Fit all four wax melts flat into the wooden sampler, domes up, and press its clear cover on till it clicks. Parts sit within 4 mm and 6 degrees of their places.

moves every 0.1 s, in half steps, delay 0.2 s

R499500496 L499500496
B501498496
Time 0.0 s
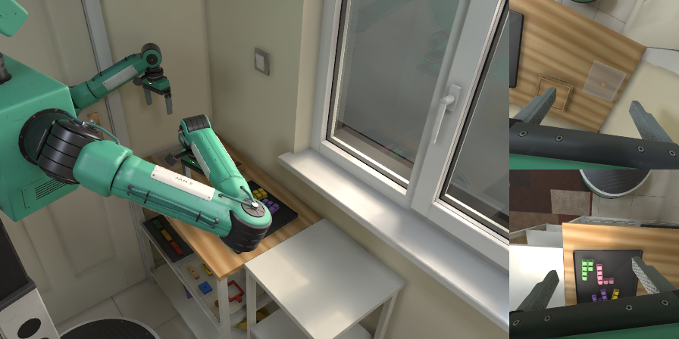C537 R459711507500600499423501564110e493666419 L405704621500600500422500563110e325685593

B505494487
B509487474
B513480461
B517474449
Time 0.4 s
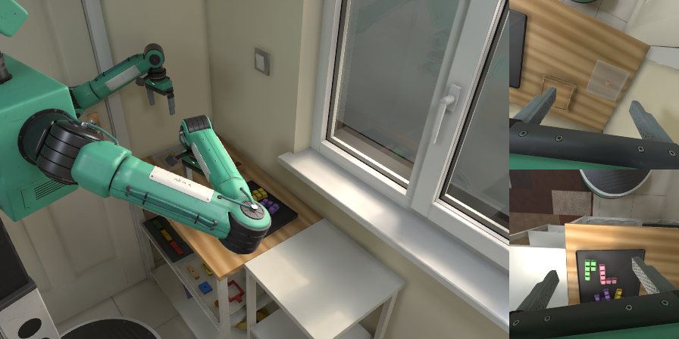C537 R463710502501600499425502567110e495666413 L414704619500600500425500566110e333685594

R508506495 B519468437
B521463430
B523462427
B525462425
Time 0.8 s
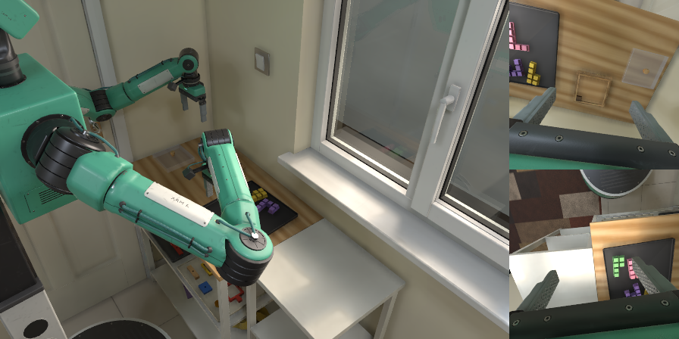C537 R483710478500600498438502579110e499666383 L455703601500600500438500578110e374684590

B525462424
B523463426
B521466431
B519469438
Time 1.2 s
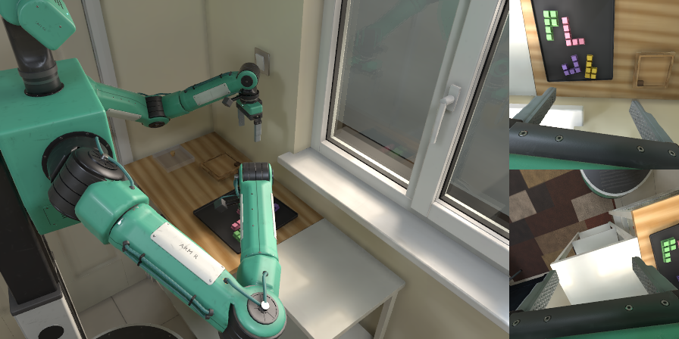C537 R504711443500600499457501590110e497666347 L504704569500600500457500590110e421684577

B517473447
B514479457
B510486470
L495500503 B505492484
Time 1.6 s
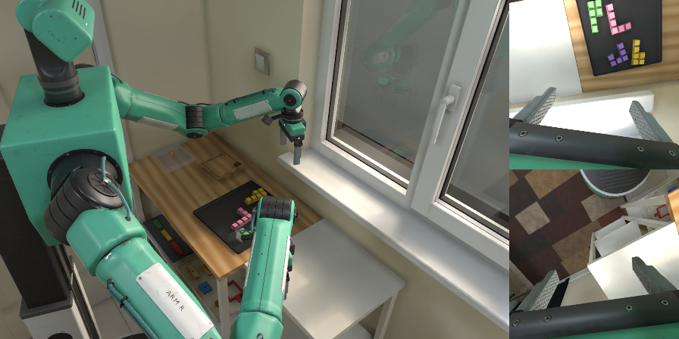C537 R513711414499600499472501596110e491666322 L533704538500600501472499596110e453684560

hold
hold
hold
hold
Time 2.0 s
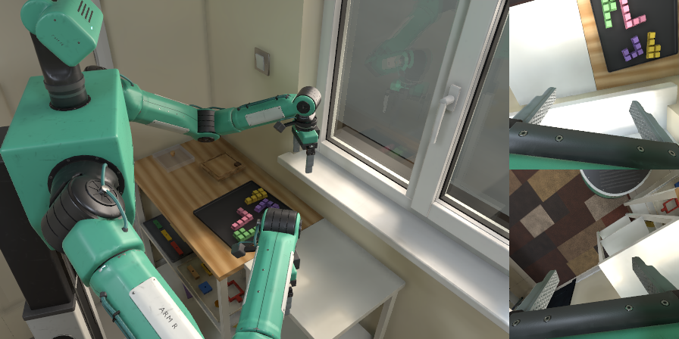C537 R513710410500600499475501597110e489666318 L537703534500600500475500597110e457684557

hold
hold
hold
hold
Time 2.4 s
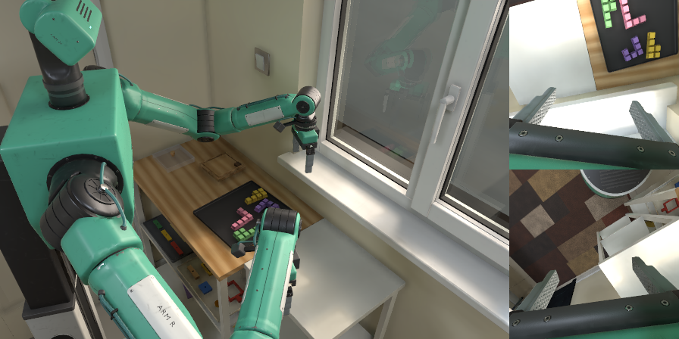C537 R513711409499600499475501597110e489666317 L538704533500600500475500597110e458684557

L491508497500498500500
R499502496 L486520493500496500500e474502526
L475540490500494500500e461500542
L463558491502490499460e448500553
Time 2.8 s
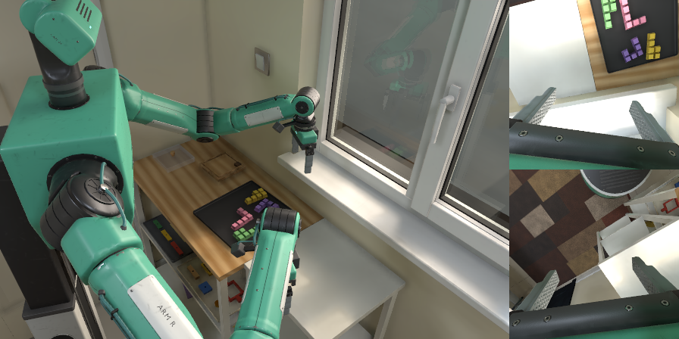C537 R513711410500600499475501597110e489666317 L536705533500600500473500596110e456685558

L452576488500488500460e438500559
L446584487500486500460e437496560
L444588487500486500460e434510545
L442588485499486498463e431528526
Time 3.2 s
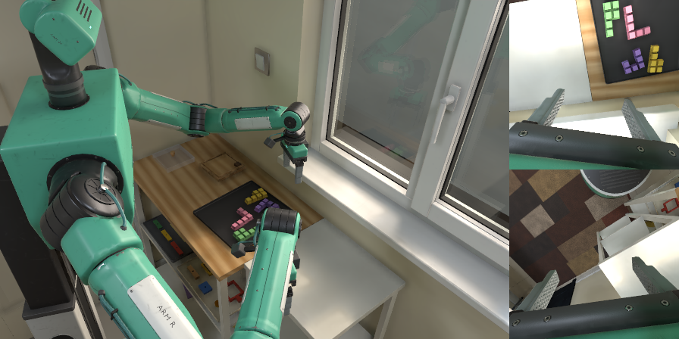C537 R513711410500600499475501597110e489666317 L527720532500600501465499594069e447685568

L442590485498484501500
L442588485498484501500
L444590487500486500500
L444590487500486500500
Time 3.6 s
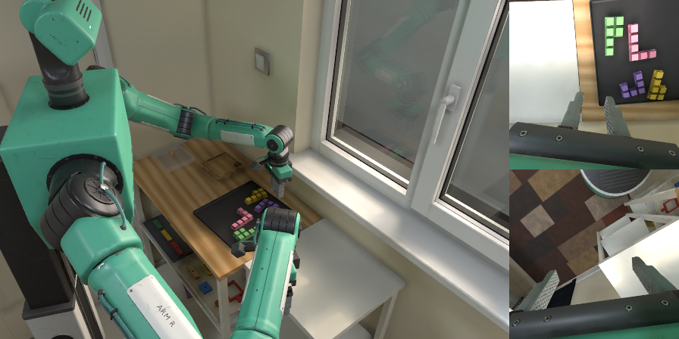C537 R513711409500600499475501597110e489666317 L514739529500600500455500589032e435692570

L444588487500486500500
L444588487500486500500
L449580488500486500500e437528495
L456568488500488500500
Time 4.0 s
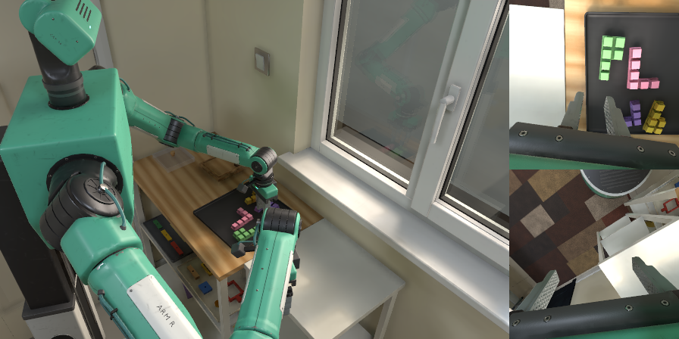C537 R513711409500600499475501597110e489666317 L503758527500600500446500584032e423699569

L470548491502492499500
L480530494
L491514497500498500500
hold
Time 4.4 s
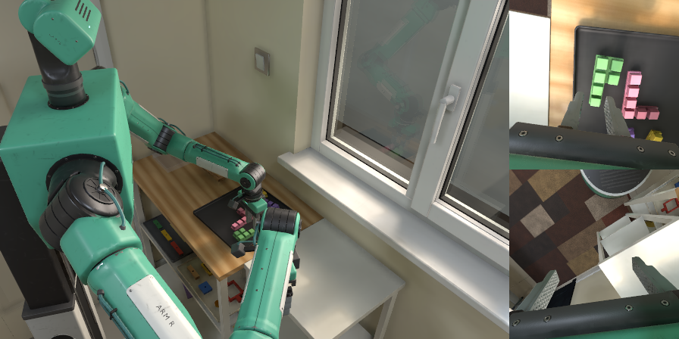C537 R513711409500600499475501597110e489666317 L496769526500600500441500580032e416704566

hold
L498500497
R498502497
hold
L499500496
L498502494
hold
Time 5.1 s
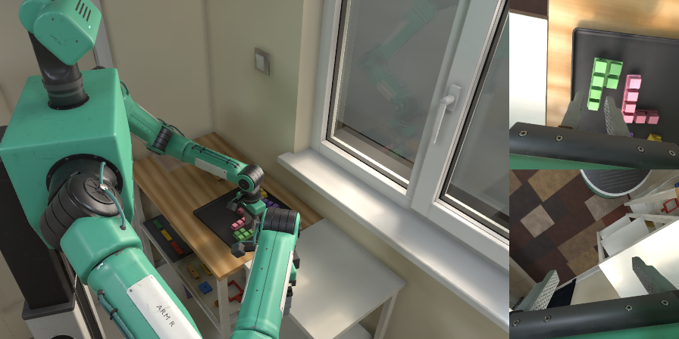C537 R513711409500600499475501597110e489666317 L495769525500600500440500580032e416704566

hold
hold
L498508501
L498516504500498500500
L499526506501496502500
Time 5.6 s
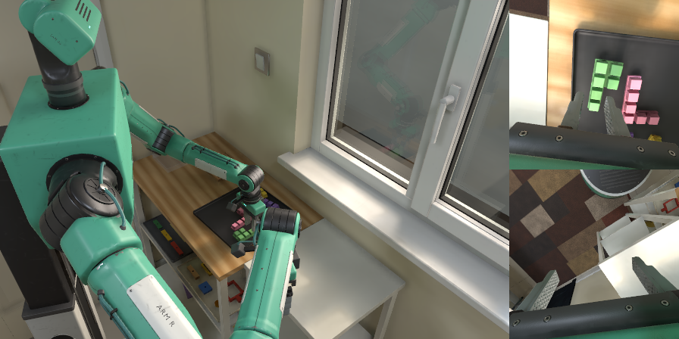C537 R513711409500600499475501597110e489666317 L495770525500600500440500580032e416704566

L501532504
L500530500
L499522498
L499512498
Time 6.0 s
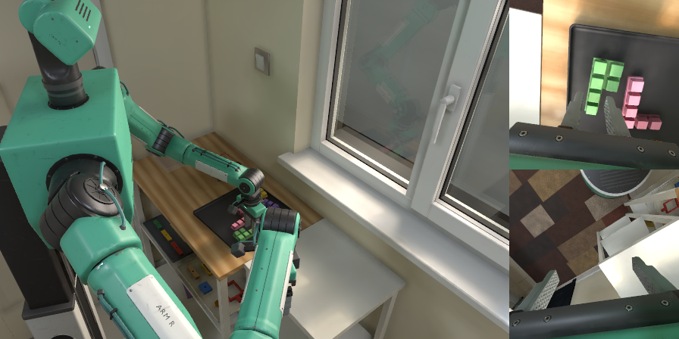C537 R513711409500600499475501597110e489666317 L495775527499600500439499579032e415705565

L499506498
hold
hold
L498500497500500500483
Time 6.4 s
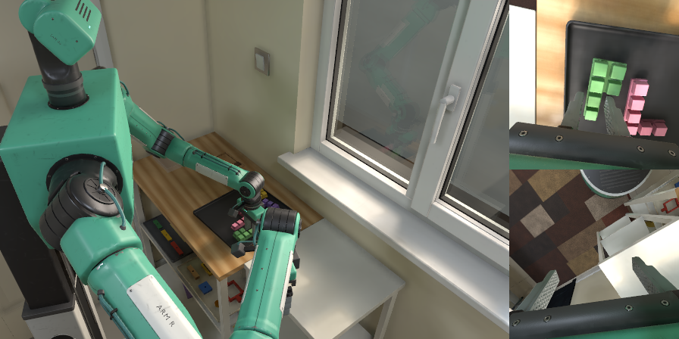C537 R513711409500600499475501597110e489666317 L495778527499600500439499579032e415706564

hold
hold
hold
hold
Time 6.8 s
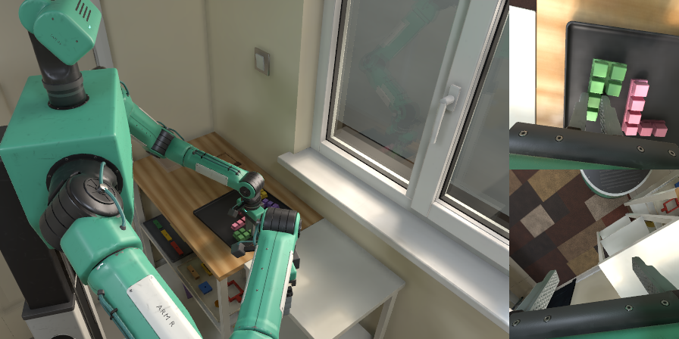C537 R513711409500600499475501597110e489666317 L495777527499600500439500579018e415706564

L499502498500500500496
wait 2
L499492498
L497482499
L494464509500504500500
L488452522500512500500
L478454547500524500500
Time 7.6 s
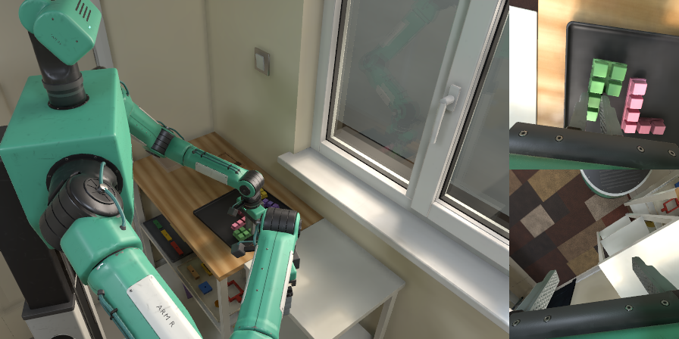C537 R513711409500600499475501597110e489666317 L495775527499600500439500579018e415704566

L468466571500536500500
L459480591500544500500
L454494599500548500500e444430572
L451500604500552500500e444426568
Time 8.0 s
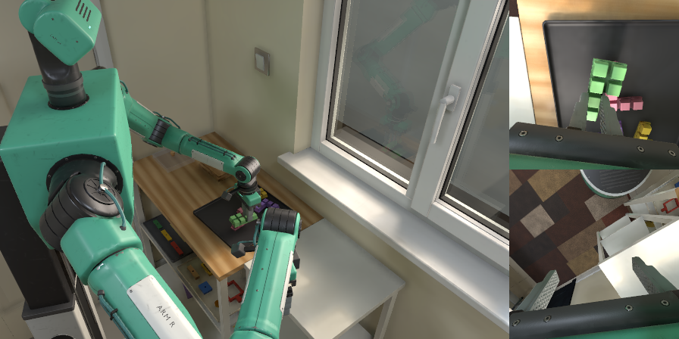C537 R513711409500600499475501597110e489666317 L490766539500600500456500590018e408695578

L451500604500552500500e444428558
L452500603503552501500e448432548
L453500604503552501500e453432542
L452502603500550500500
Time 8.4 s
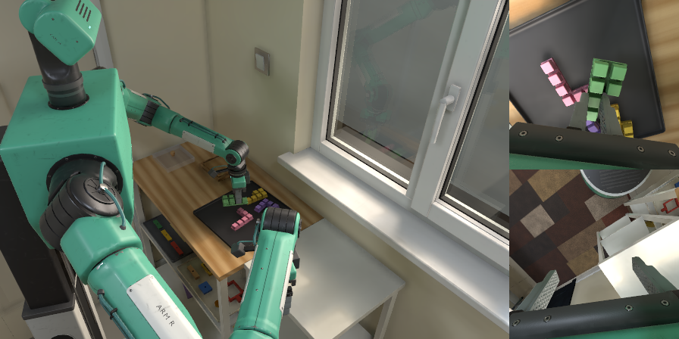C537 R513711410500600499475501597110e489666317 L480766562500600500493500600018e397680590

L451502604500550500500
L451502604501552502500
L452500605501554502500
L452504603500552500500
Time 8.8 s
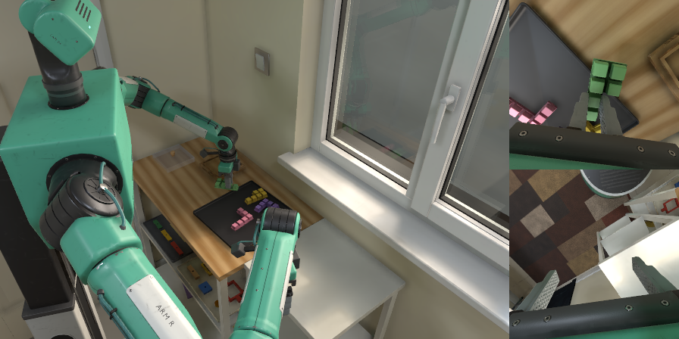C537 R513711410500600499475501597110e489666317 L470766585500600500530500595018e389668597

L451506601500552500500
L456510590500546500500
L463510579501540502500
L474508555501530502500
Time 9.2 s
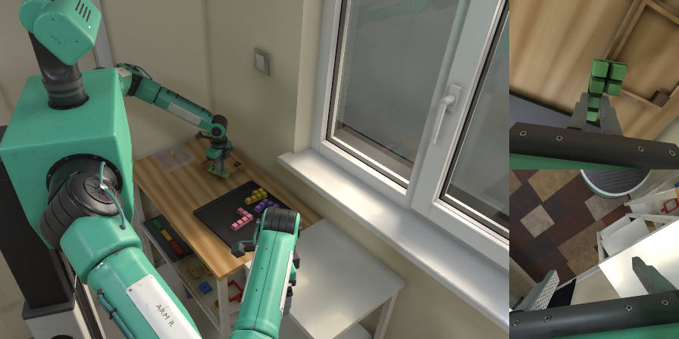C537 R513711410500600499475501597110e489666317 L461767608499600500563501577018e384660599

L483504533500520500500
L490502511
hold
hold
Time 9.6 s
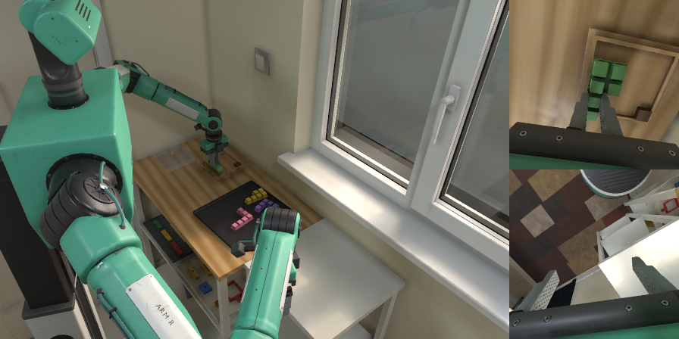C537 R513711410500600499475501597110e489666317 L456768619499600499577501564018e383659600

hold
hold
hold
L501498494
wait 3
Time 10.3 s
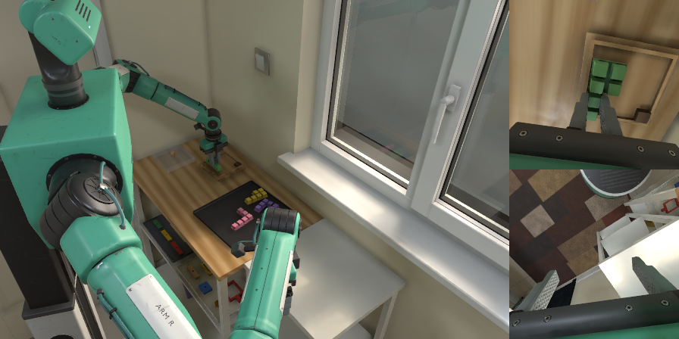C537 R513711410500600499475501597110e489666317 L456768619499600500577501564018e383659600

L501500494
L505500492501500502500
L505504492
L503510493
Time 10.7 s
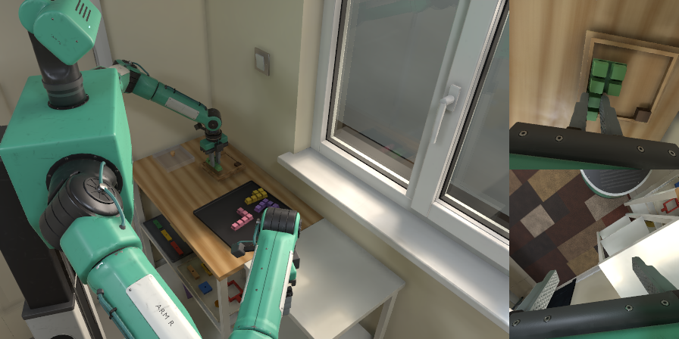C537 R513711410500600499475501597110e489666317 L457768618499600500577501564018e384659599

L501514494
L499514496
L498512497
L498510497
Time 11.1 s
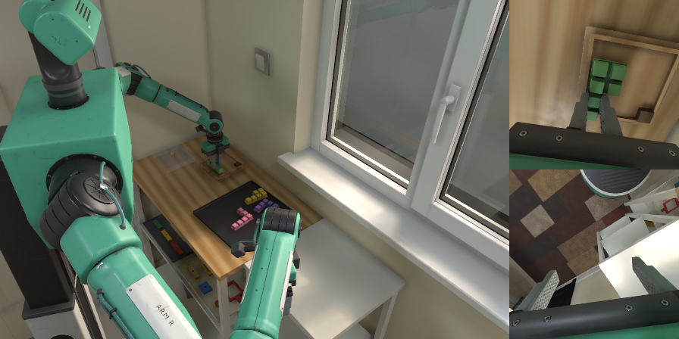C537 R513711409500600499475501597110e489666317 L457771618498600500577501564018e385662599

L498508494
L497508492
hold
L499502496
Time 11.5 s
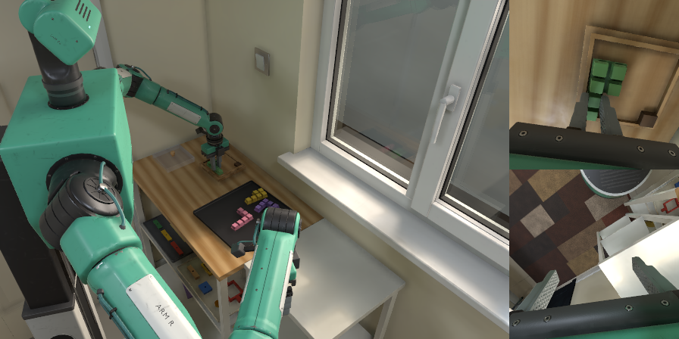C537 R513711410500600499475501597110e489666317 L457773618498600500577501564018e385663598

hold
L499500496
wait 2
L498500497500500500510
hold
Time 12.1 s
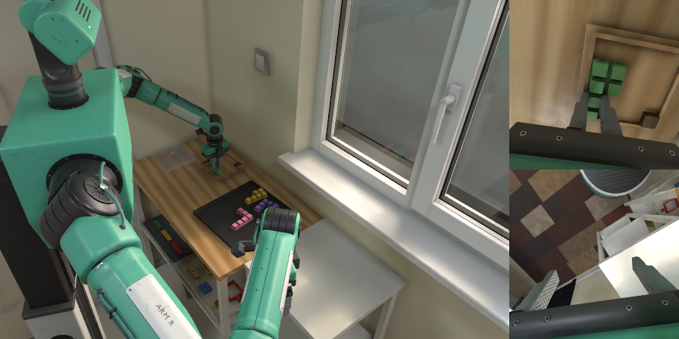C537 R513711410500600499475501597110e489666317 L457774617498600500577501564018e385663598

hold
hold
L499496496
L499490496
L503482493500496500500
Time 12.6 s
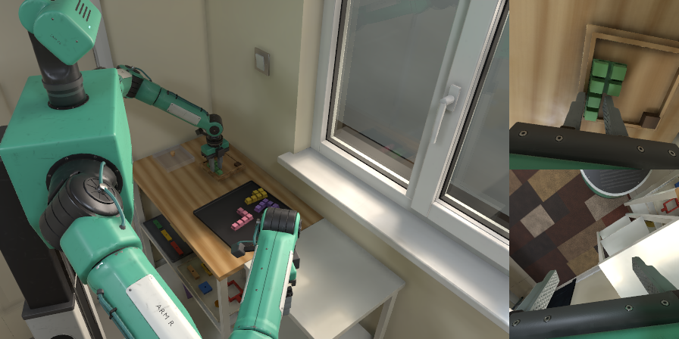C537 R513711409500600499475501597110e489666317 L457774617498600500577501564028e385663598

L509472485500488500500
L524470470500474500505
L540476452500456500500
L556488435500440500500
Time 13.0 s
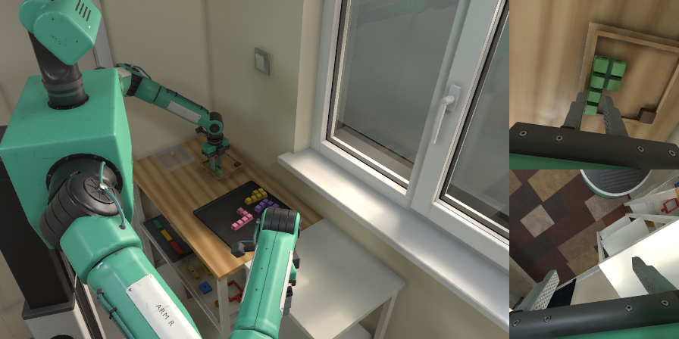C537 R513711410500600499475501597110e489666317 L458769616498600500573501569028e385661599

L567496420500428500500
L575498413500420500500
L575498413500418500500e551552476
L575500413500416500500e555552474
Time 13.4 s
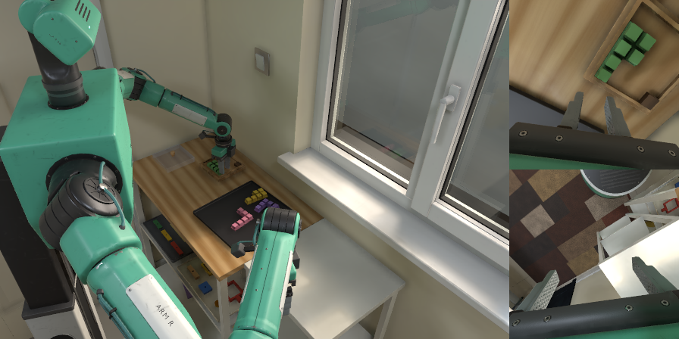C537 R513711409500600499475501597110e489666317 L471767602499600499534501594033e392670596

L575500413500418500500
L575502413500418500500
L573504414501418502500
L568510418501422502500
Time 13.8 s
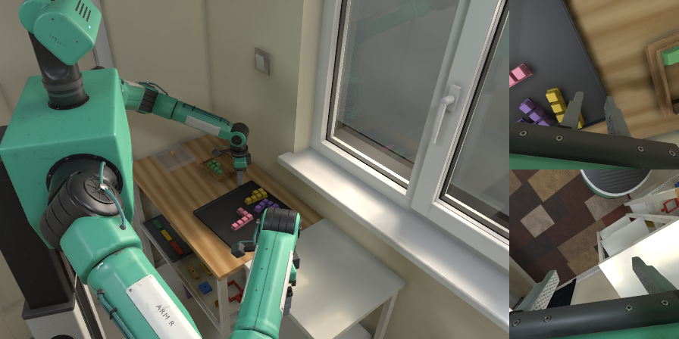C537 R513711409500600499475501597110e489666317 L487767584499600499475501597033e404681589

L563510428503430501500
L548508445503446501500
L530508462503464501500
L515504479502480499500
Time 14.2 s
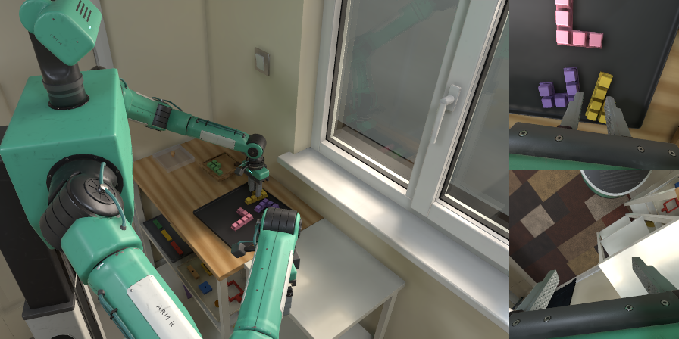C537 R513711409500600499475501597110e489666317 L502769568499600500428499570033e416692579

hold
hold
hold
hold
